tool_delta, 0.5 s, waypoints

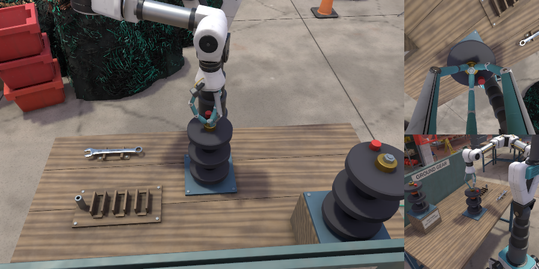R 17 682 701, 0 100 0, -48 0 88, 17, tips 0 -15 200, 13 7 199, -14 8 200. Base. Camera 971, -1 73 68, 100 1 0

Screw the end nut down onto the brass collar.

R500500500500500511483t500512496i487493495m514492494 B500500500
